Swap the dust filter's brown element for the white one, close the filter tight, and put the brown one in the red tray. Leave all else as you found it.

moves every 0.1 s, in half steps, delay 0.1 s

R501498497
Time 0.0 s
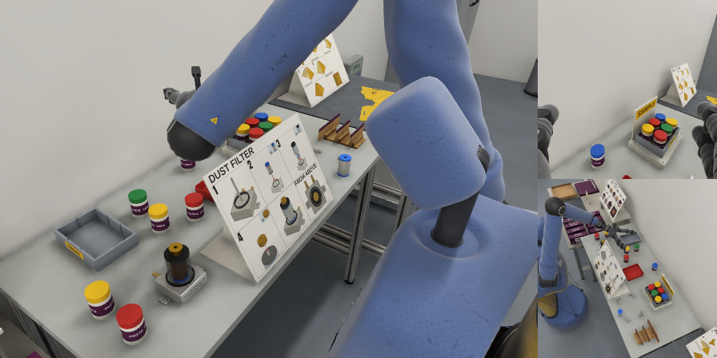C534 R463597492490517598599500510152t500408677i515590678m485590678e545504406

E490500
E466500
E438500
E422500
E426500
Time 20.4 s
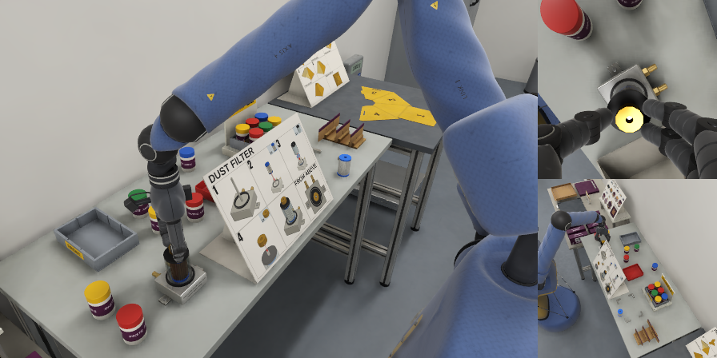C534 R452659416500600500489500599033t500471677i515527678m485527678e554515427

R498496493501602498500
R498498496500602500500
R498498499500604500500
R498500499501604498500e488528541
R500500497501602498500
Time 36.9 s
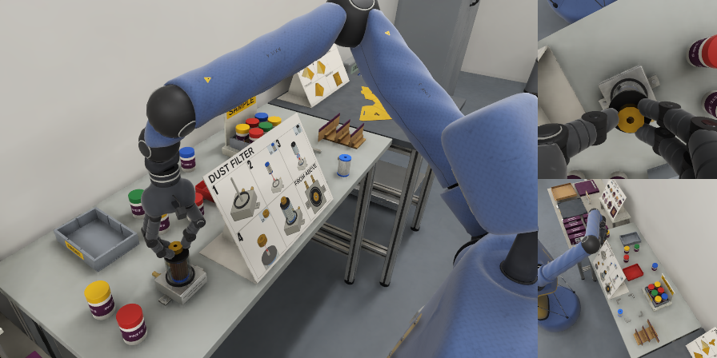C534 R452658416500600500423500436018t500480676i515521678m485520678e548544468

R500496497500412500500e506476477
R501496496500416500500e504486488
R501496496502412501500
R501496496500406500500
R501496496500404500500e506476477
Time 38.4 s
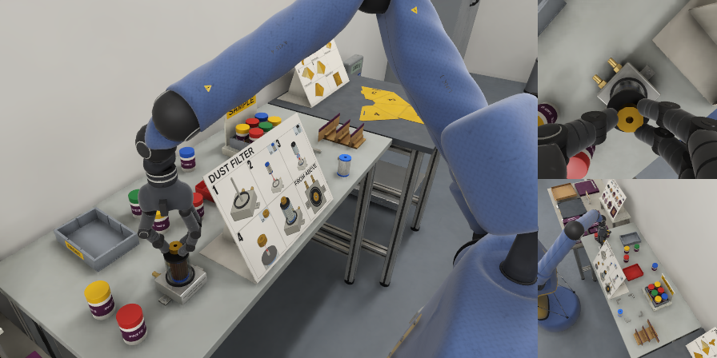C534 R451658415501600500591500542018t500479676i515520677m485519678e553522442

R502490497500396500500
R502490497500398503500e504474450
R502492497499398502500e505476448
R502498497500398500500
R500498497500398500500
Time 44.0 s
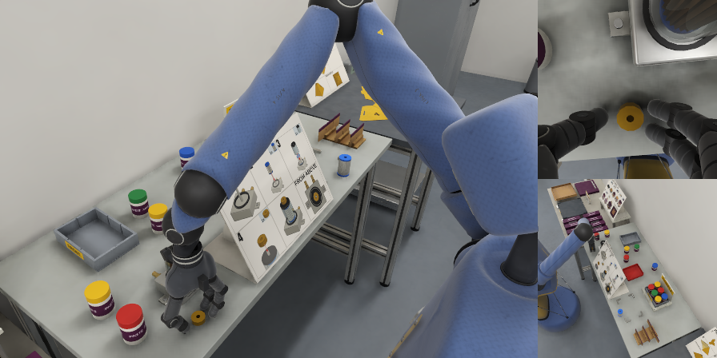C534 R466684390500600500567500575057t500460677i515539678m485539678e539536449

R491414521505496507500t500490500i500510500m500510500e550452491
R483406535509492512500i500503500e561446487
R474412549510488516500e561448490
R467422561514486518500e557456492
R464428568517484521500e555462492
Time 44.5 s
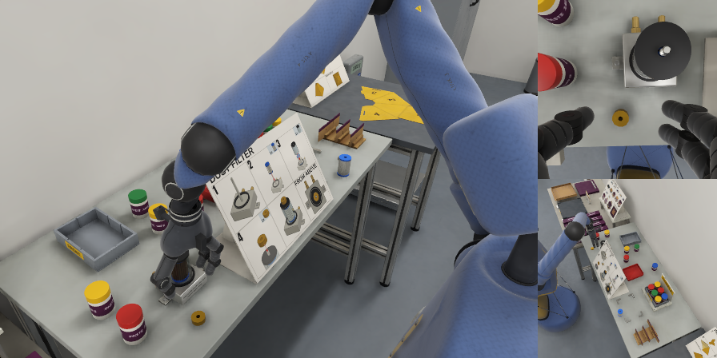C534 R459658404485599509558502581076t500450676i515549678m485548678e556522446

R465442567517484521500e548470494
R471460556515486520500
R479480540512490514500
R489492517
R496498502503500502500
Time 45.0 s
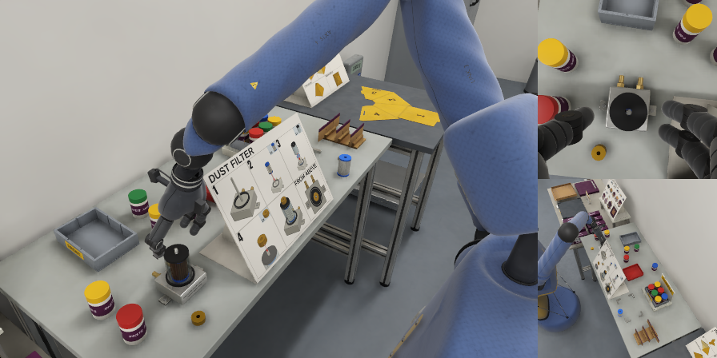C534 R453651415473595515550501587076t500450676i515549678m485548678e564518446

hold
hold
R500518497
R497538498
R497554498
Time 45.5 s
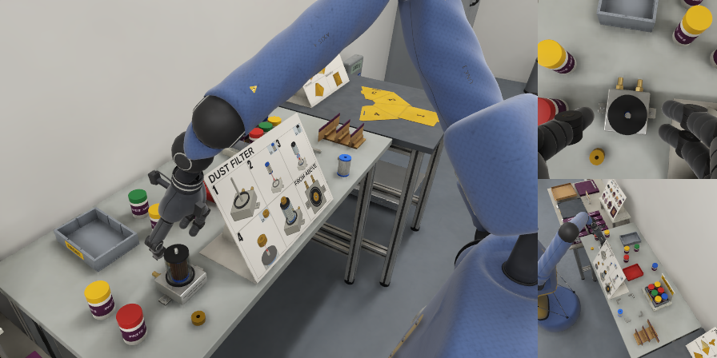C534 R452655415472595516550500586076t500450676i515549678m485548678e561519446

R498562496t500504500i500496500m500496500e461526507
R501562496t500503500i500498500m500498500
R501554496t500507500i500495500m500495500
R501542498t500501500i500499500m500499500
R501528498t500506500i500495500m500495500
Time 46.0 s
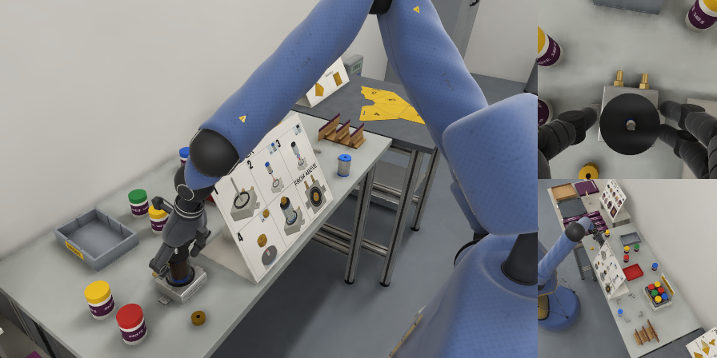C534 R452671415472595516550500586068t500455677i515545678m485545678e553526449

R501514496t500499500i500499500m500499500
Rt500499500
Rm500501500
Rt500505500i500496500m500496500
Rt500505500i500495500m500495500
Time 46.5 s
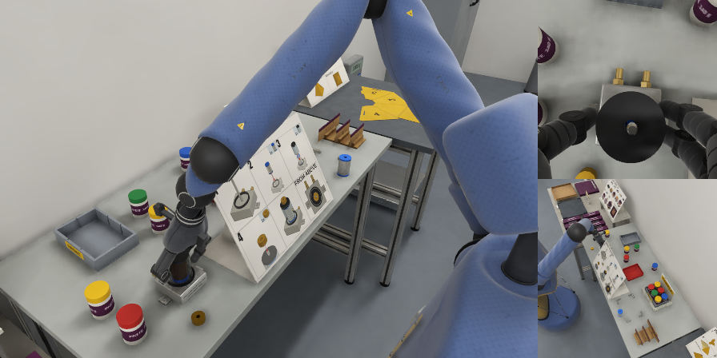C534 R452673415472595516550500586065t500456677i515543678m485543678e551527449

Rt500505500i500495500m500495500
Rt500505500i500495500m500495500
Rt500505500i500495500m500495500
Rt500505500i500495500m500495500
Rt500501500i500499500m500499500
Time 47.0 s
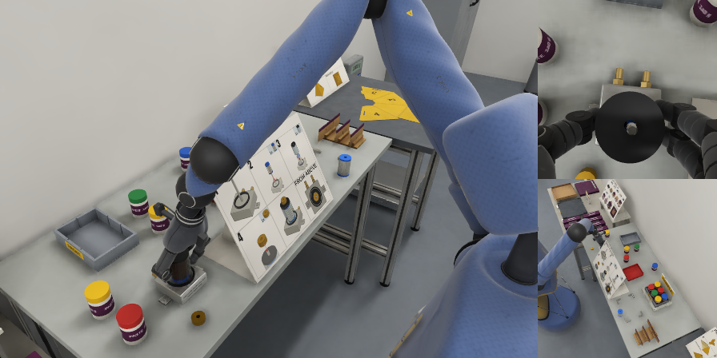C534 R452673415472595516550500586052t500462677i515537678m485537678e551527449

Rt500505499i500497499m500496499
Rt500510497i500494498m500493498
Rt500513497i500491498m500490498
hold
Rm500490498
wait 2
R501472498
R501442498e530474488
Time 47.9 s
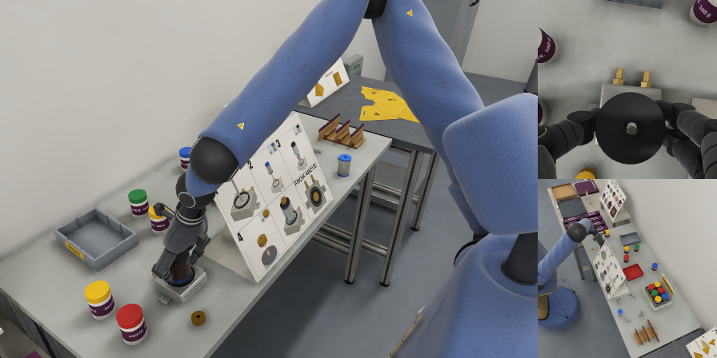C534 R452673415472595516550500586050t500464676i515536678m485537678e553526449

R500418497
R498406496
R494404501500498500500
R485416506501496498500e532476485
R455462518501488498500e495500493
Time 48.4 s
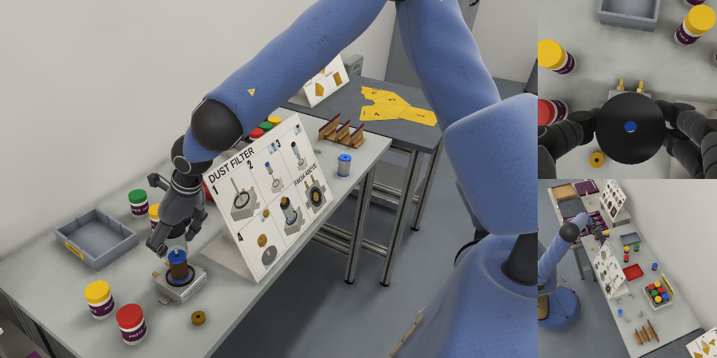C534 R451649416472595516549500587050t500464676i515536678m485537678e565517445

R428510530500480500500e459528511
R416538538500478500500e444542519
R419542538500478500500e442546518
R426548533502478501500e444548519
R434556529500480503500e443552521
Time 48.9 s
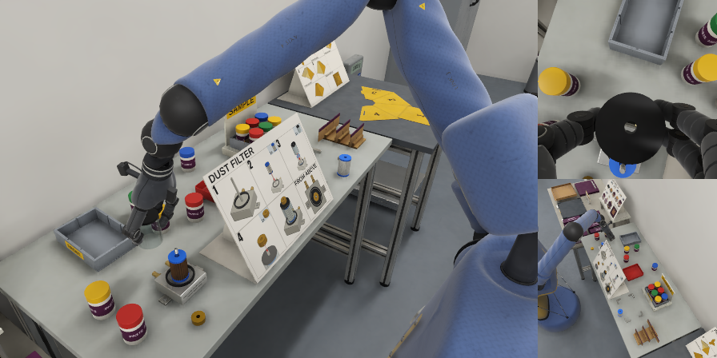C534 R431654425471595510532500595050t500464676i515536678m485537678e552526448

R447572522500484503500e444554522
R464584517500490503500e447556522
R481584505500494503500
R496576499e466556534
R502556497e475556544
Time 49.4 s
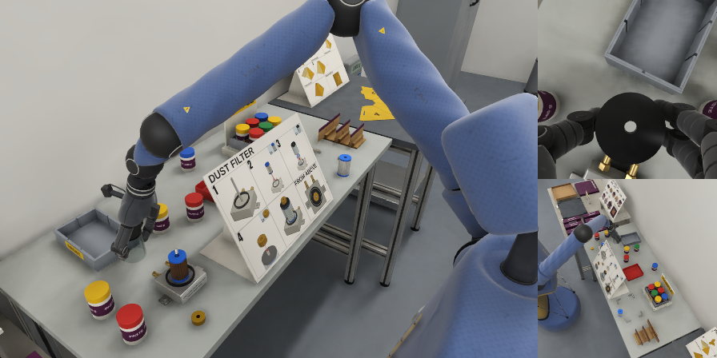C534 R420675430470595507521500598050t500464676i515536678m485537678e539540454

R502536497e482542532
R501518496
hold
hold
hold
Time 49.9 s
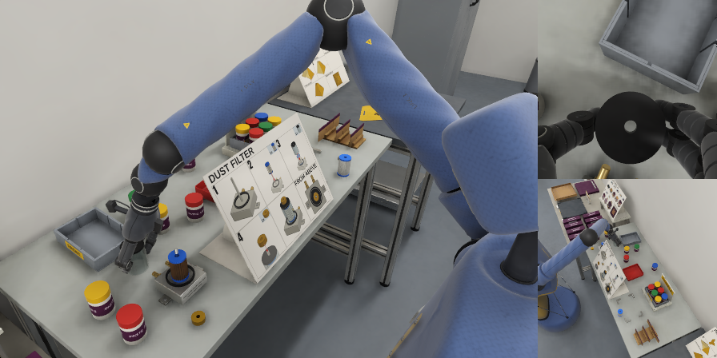C534 R421682430469595507522500598050t500464676i515536678m485536678e537545457

Rt500509498i500493499m500492499
Rt500503500i500498500m500497500
Rt500499500i500501500m500501500
Rt500498500i500502500m500502500
Rt500497500i500503500m500503500
Rt500496500i500504500m500504500
Rt500495500i500504500m500504500
hold
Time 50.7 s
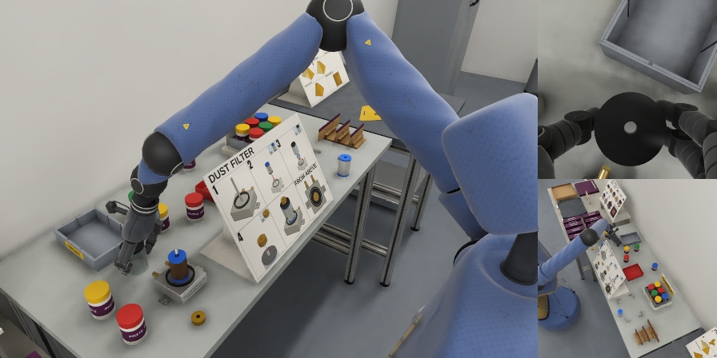C534 R420682430469595507522500598059t500459677i515540678m485541678e537545457

Ri500502500
hold
R501494498t500496500i500505500m500504500
R501472498
R500444497t500496500
R500418497t500498500
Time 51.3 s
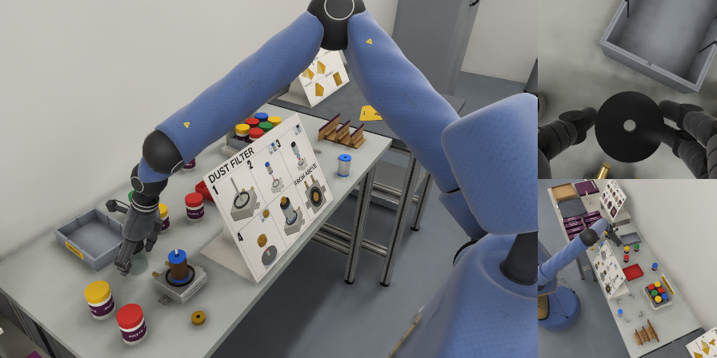C534 R421678430469595507522500598070t500453677i515545678m485545678e540542457

R507408495500502500500t500505500i500496500m500496500
R528416484500508500500t500505500i500495500m500495500
R554434471501516498500t500505500m500495500
R572448463501520498500t500501500i500499500m500499500e544456483
R581460459501522498500t500505499i500497500m500496499e545458485
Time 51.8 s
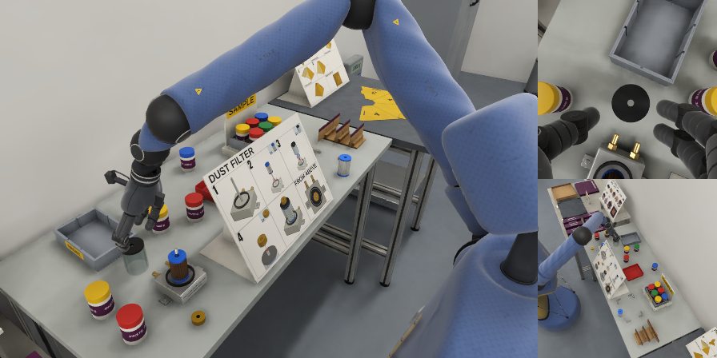C534 R431656425469595510532500595062t500457677i515542678m485541678e552529453

R585468457500524497500t500502500i500499500m500499500e543464488
R582476458500524497500t500506499i500495499m500495499e539470490
R568490465501520498500t500499500i500499500m500500501e526480493
R552502472501514498500e514490496
R528506484500508497500e503496500
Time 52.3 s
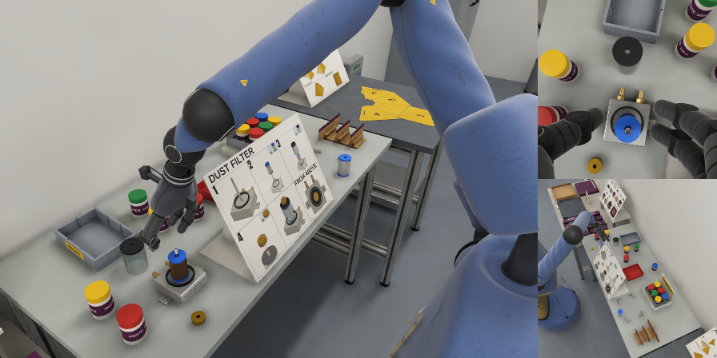C534 R450651416471594516548500588055t500461676i515539677m485539678e562521451

Re497500500
hold
hold
R498524496
R498552496t500503500i500496500m500496499
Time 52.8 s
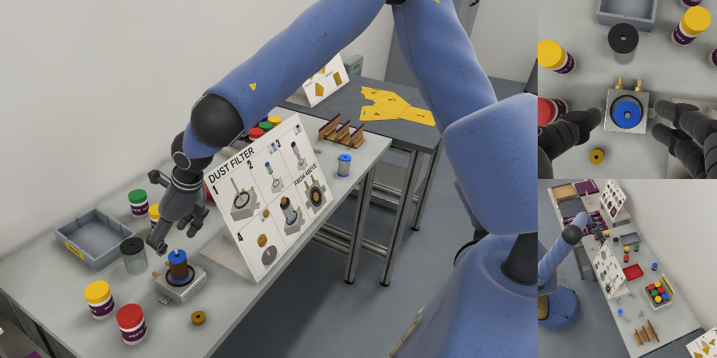C534 R452652415472595516550500586058t500459676i515539678m485540679e561522451

R498572496t500502500i500499500m500497499
R500572497t500506499i500495499m500494499e462534513
R502560497t500501500i500499500m500499500e469528511
R502538497t500505500i500495500m500496500e478520508
R501518496t500499501i500501501m500501501
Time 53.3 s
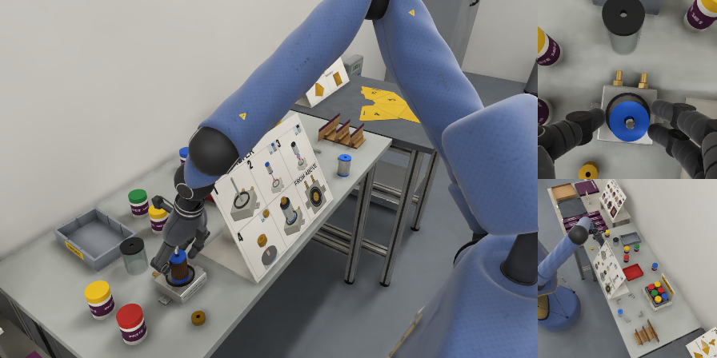C534 R452671415473595516550500586050t500463676i515536677m485535678e552529453

Rt500499501i500500501
R500498497m500501500
Rt500504500i500496500m500495500
Rt500505500i500494500
Rt500505500i500494500m500495500
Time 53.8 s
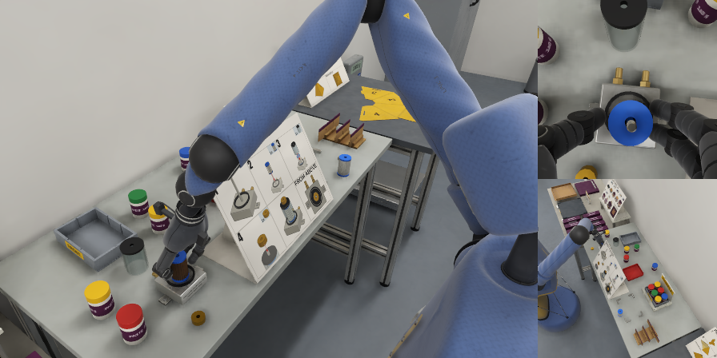C534 R452672415473595516550500586043t500466677i515532678m485532678e551530453

Rt500505500i500494500m500495500
Rt500505500i500494500m500495500
Rt500505500i500494500m500495500
Rt500500499i500499500m500499500
Rt500506498i500496498m500496498
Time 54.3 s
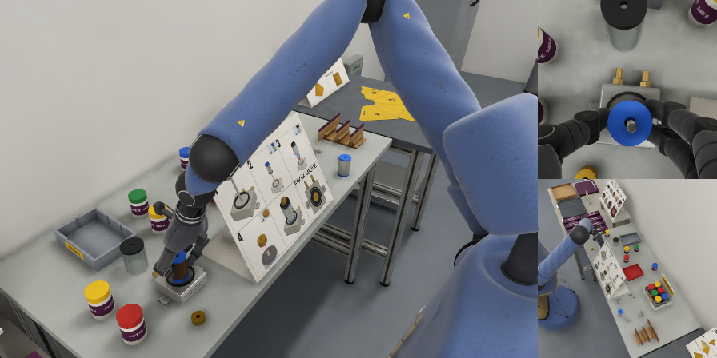C534 R452672415473595516550500586034t500470677i515527679m485527679e551530453

Rt500511496i500492497m500492497
Rt500515496i500489497m500490497
Rt500514496
Ri500489497
Rm500490497
hold
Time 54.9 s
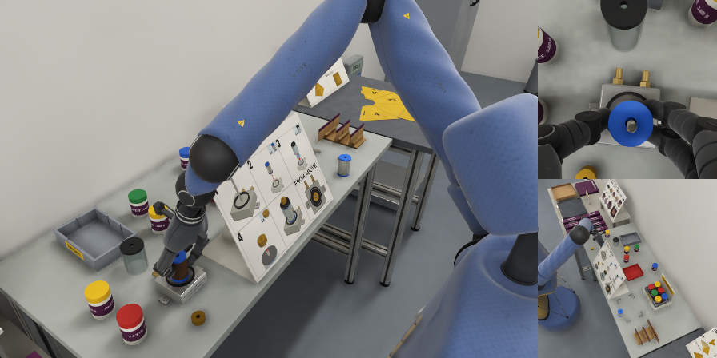C534 R452672415473595516550500586032t500472676i515526678m485526678e551530453

hold
R500472497
R500442497
R502416497
R501404498e548462487
R498398499500500500500e550460481
